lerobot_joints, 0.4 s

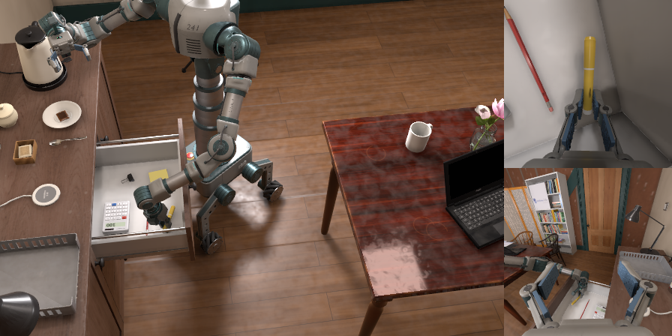R joints 53 35 -21 112 -79 57 -22, 510 -71 623, 27 96 -7, 96 -27 -3, 96. L joints 49 28 -64 56 -121 85 -123, 501 279 42, -23 5 -97, -52 84 17, 15. Torso joints 331. Base. Camera 1107 1315 1834, -45 -43 -78, -70 71 1
{"right_j1.pos": 52.7, "right_j2.pos": 34.7, "right_j3.pos": -20.6, "right_j4.pos": 111.7, "right_j5.pos": -79.5, "right_j6.pos": 57.3, "right_j7.pos": -21.6, "right_grip.pos": 100, "left_j1.pos": 49.4, "left_j2.pos": 27.9, "left_j3.pos": -63.7, "left_j4.pos": 56.2, "left_j5.pos": -120.7, "left_j6.pos": 85.0, "left_j7.pos": -123.2, "left_grip.pos": 15, "t1.pos": 330.8, "forward.pos": 0.0, "left.pos": 0.0, "turn_left.pos": 0.0}

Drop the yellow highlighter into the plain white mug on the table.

{"right_j1.pos": 52.9, "right_j2.pos": 34.7, "right_j3.pos": -20.6, "right_j4.pos": 111.8, "right_j5.pos": -79.5, "right_j6.pos": 57.3, "right_j7.pos": -21.3, "right_grip.pos": 100, "left_j1.pos": 54.3, "left_j2.pos": 31.0, "left_j3.pos": -62.2, "left_j4.pos": 69.2, "left_j5.pos": -117.7, "left_j6.pos": 96.0, "left_j7.pos": -115.5, "left_grip.pos": 0, "t1.pos": 329.5, "forward.pos": -0.1, "left.pos": 0.1, "turn_left.pos": 0.0}
